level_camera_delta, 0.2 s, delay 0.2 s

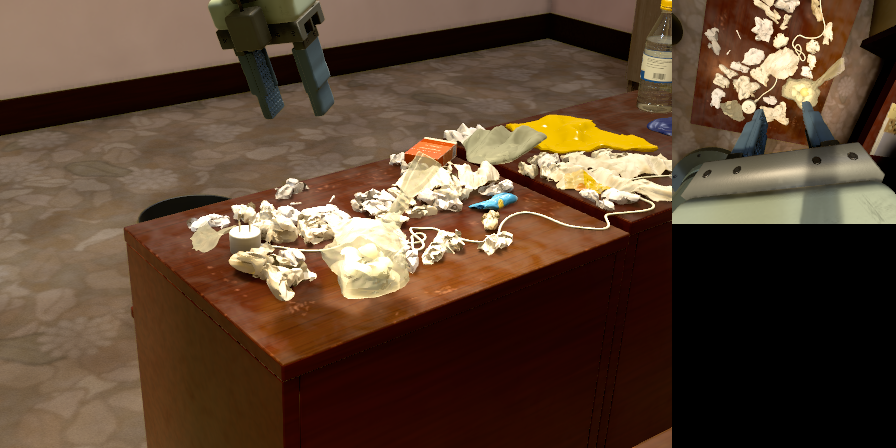R -39 288 907, 29 95 11, 86 -21 -46, 50. Camera 927, 0 43 91, 100 0 0

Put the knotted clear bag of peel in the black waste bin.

R521511488514530492500
